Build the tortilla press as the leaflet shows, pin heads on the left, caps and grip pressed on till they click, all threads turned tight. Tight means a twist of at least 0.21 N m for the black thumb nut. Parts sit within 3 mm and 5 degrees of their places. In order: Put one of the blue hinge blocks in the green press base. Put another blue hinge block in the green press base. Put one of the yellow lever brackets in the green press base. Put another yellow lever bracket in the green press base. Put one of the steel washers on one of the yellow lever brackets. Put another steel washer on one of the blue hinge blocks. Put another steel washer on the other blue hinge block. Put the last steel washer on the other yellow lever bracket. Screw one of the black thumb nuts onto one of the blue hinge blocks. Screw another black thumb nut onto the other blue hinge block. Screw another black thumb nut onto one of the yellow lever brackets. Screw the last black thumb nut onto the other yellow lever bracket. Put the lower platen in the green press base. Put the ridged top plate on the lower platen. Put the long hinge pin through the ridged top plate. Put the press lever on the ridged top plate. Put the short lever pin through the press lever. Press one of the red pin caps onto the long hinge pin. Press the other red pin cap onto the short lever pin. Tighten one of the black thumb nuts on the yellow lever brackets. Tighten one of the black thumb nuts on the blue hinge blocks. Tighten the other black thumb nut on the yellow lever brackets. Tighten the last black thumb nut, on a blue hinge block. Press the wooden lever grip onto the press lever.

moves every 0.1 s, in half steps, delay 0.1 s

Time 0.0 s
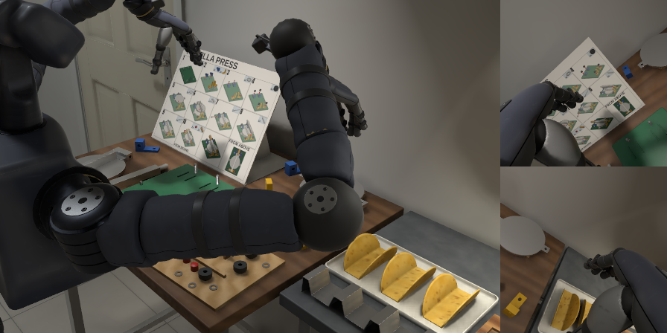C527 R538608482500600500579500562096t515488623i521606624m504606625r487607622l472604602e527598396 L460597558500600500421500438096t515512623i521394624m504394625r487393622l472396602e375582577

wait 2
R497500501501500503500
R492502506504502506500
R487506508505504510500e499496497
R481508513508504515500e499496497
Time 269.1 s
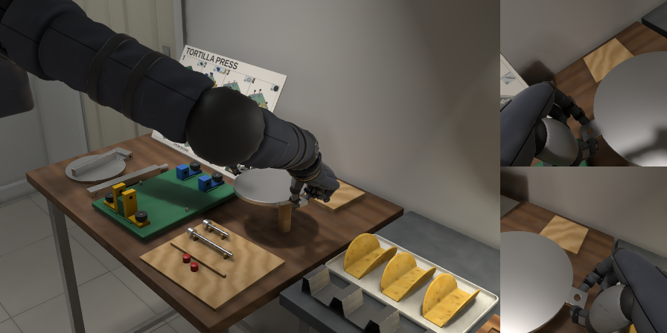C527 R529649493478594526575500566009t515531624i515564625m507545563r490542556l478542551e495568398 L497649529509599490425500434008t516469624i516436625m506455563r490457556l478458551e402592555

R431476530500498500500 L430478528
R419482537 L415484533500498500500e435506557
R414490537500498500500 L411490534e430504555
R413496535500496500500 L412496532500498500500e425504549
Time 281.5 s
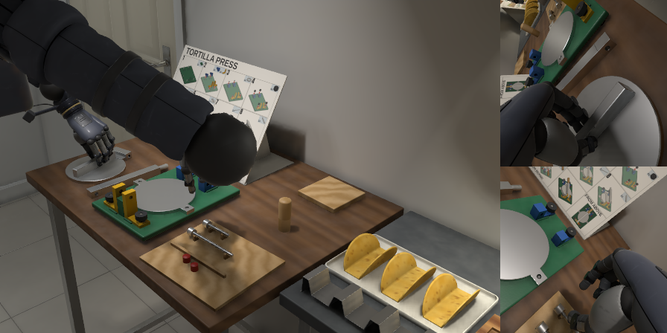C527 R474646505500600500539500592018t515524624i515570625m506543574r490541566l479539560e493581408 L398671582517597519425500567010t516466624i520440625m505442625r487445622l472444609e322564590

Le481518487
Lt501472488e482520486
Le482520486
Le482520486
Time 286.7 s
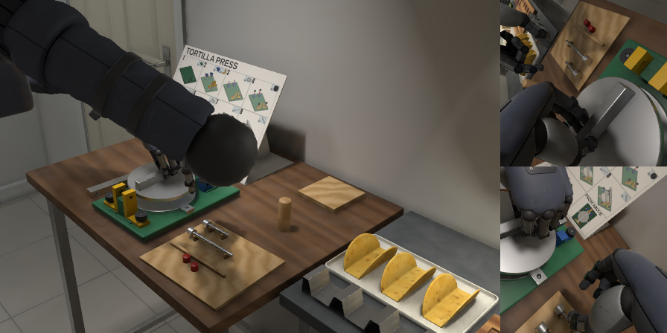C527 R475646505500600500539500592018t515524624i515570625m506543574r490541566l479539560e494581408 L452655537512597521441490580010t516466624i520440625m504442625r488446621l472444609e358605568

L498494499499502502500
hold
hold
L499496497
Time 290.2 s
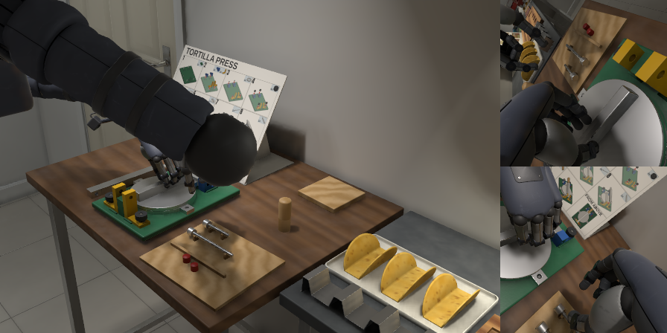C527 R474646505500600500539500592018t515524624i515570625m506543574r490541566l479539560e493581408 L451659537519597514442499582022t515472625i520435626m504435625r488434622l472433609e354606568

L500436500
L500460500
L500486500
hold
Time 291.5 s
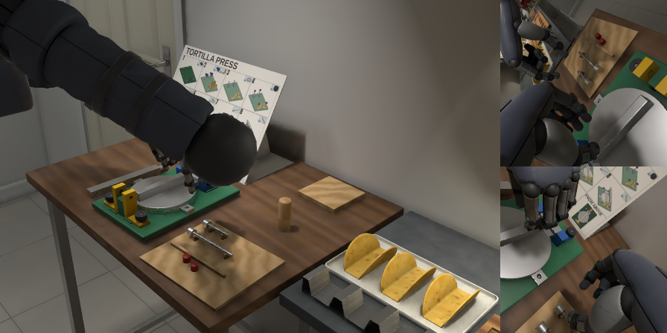C527 R474646505500600500539500592018t515524624i515570625m506543574r490541566l479539560e493581408 L451649537519597514442499582028t515476625i521427627m504439623r488437620l473433609e354604571

Lt500531497i495472496m502513461r503521455l506527461
Lm501501475r501508465l503515457
Lt500509498m500499488r500499479l500504472
Lr500499494l500499489
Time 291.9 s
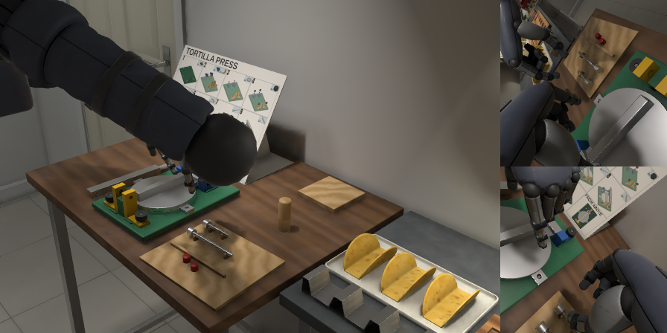C527 R474646505500600500539500592018t515524624i515570625m506543574r490541566l479539560e493581408 L451649537519597514442499582069t515510623i516395624m506456579r490461573l479462566e354604571

Lm500500497r500500498l500499497
Lr500500498
Rt500499501i500502501 Lr500499497
Rt500492502i500510502m500501509r500500503l500500501 Lr500500498
Rt500479502i501519502m498513534r499501525l501498514 Lr500500499
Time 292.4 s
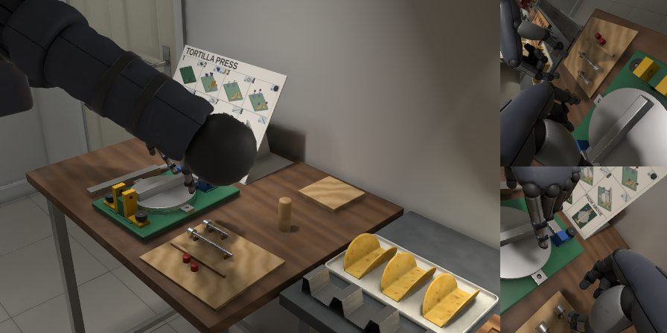C527 R474646505500600500539500592020t515523625i515572626m506543574r490541566l479539560e493581408 L451649537519597514442499582072t515512623i515394624m506456574r490460567l479461560e354604571

Rt500470499i502529499m497544548r497526551l499510538
Rt501472497i506526497m497558540r495555551l494541547
Rm500544518r498564530l492562530
Rm501523501r500537508l494552507
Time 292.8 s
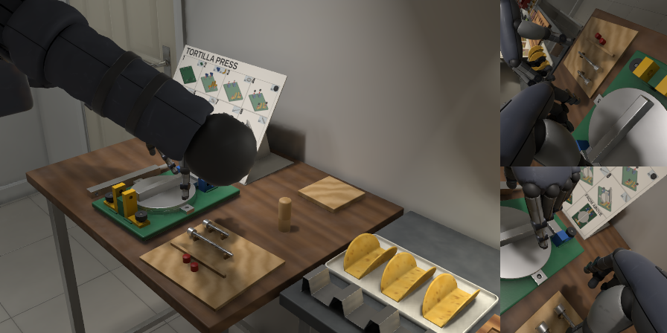C527 R474646505500600500539500592089t515492624i519602625m503589626r486576621l476560606e493581408 L451649537519597514442499582072t515512623i515394624m506456574r490460566l479461560e354604571

Rt500498499m501511499r502517498l499526495
Rr501507498l500511495 L500500500
Rl500506497
hold
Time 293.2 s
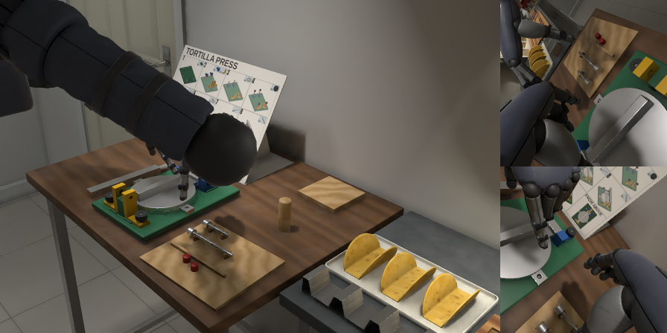C527 R474646505500600500539500592096t515488623i521606624m504606625r488605622l472601604e493581408 L451649537519597514442499582072t515512623i515394624m506456574r490460566l479461560e354604571

Rl500502499
hold
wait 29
R508474507t500514502i500487502m500492500r500491500l500494503
R518446516t500518502i500484502m500488500r500487500l500491505
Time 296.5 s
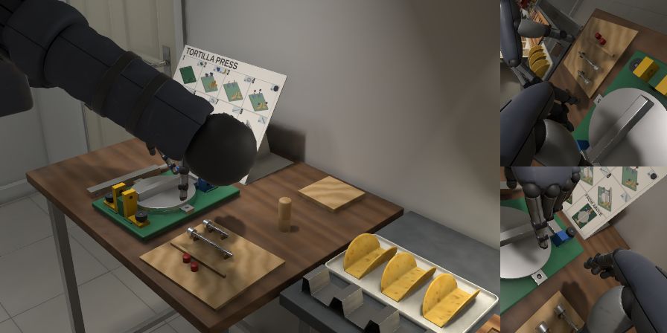C527 R474646505500600500539500592096t515488623i521606624m504606625r488606621l472604602e493581408 L451649537519597514442499582072t515512623i515394624m506456574r490460566l479461560e354604571

R531430529i500486501m500488500r500488500
R540428538t500511500i500490500m500488500r500488500l501494503
R550430546t500511500i500491500m500488500r500488500l501492503
R553440549t500512500i500490500m500488500r500488500l501490502e522468537
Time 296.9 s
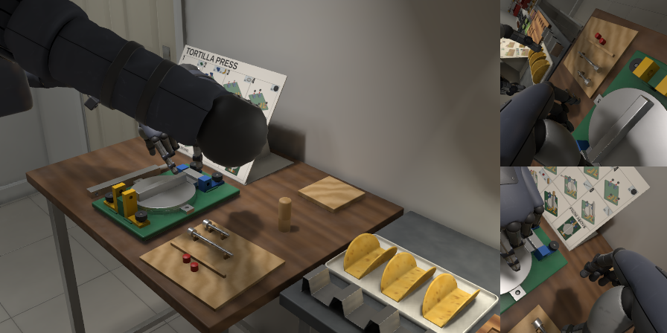C527 R482631512500600500539500592067t515507625i521587626m504590625r488590621l472594607e497575412 L451649537519597514442499582072t515512623i515394624m506456574r490460566l479461560e354604571

R547458543t500511500i500490500m500488500r500488500l500489501
R536476533t500499500i500498500m500496500r500495500l500492500
R520490517t500504499i500498499m500498499r500495500l500493500
R507496504t500501500i500495500m500497500r500497500l500497500
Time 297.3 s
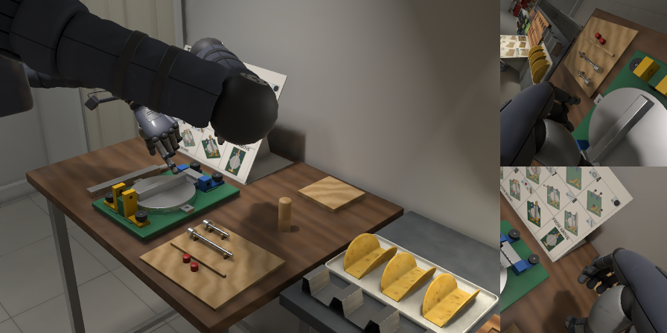C527 R491623520500600500539500592048t515516625i521579626m504579625r488578622l473582609e500570418 L451649537519597514442499582072t515512623i515394624m506456574r490460566l479461560e354604571

Rt500503500i500494500m500495500r500496500l500495500
Rt500502500i500496500
Rt500505499i500497499m500499500
Rt501513497i500493498m500498499
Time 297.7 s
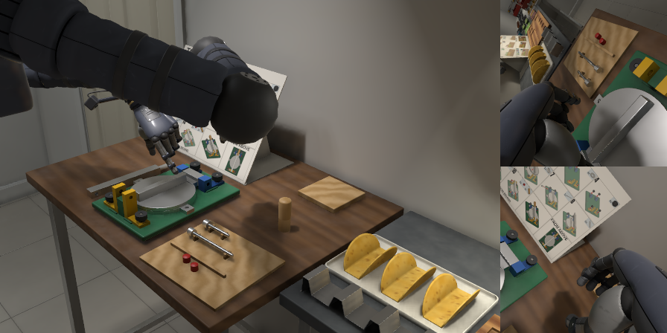C527 R491623520500600500539500592040t515519625i521573626m504575625r488574622l473576609e501570419 L451649537519597514442499582072t515512623i515394624m506456574r490460566l479461560e354604571

Rt500501500i500501500m500499500
R502502501t500497501
Ri500504501
R500500500
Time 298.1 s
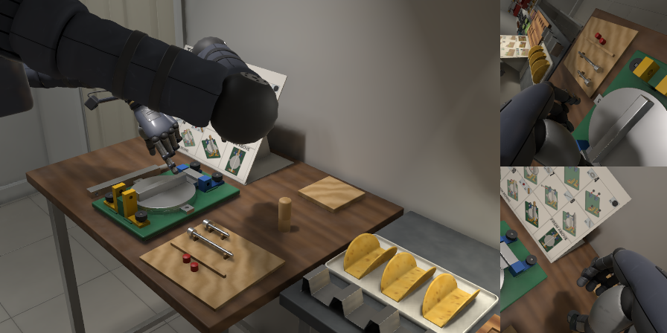C527 R492623520500600500539500592036t515522624i521573625m504574625r488574622l473576609e501570419 L451649537519597514442499582072t515512623i515394624m506456574r490460566l479461560e354604571

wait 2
Le500506494
Le496524473
Le496538454
Le497542444
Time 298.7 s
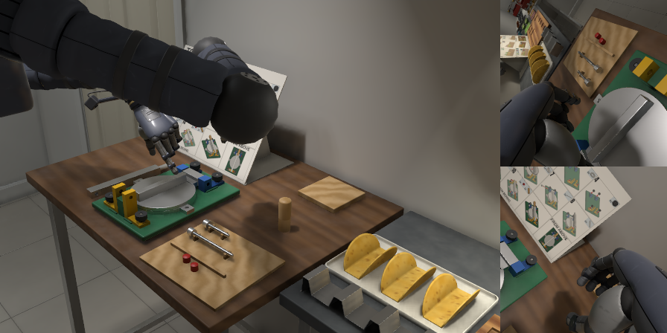C527 R491623521500600500539500592038t515521625i521573625m504574625r488574622l473576609e501570419 L451649537519597514443499582072t515512623i515394624m506456574r490460566l479461560e354606568

Le500542441
Le503540438
Le507534441
hold
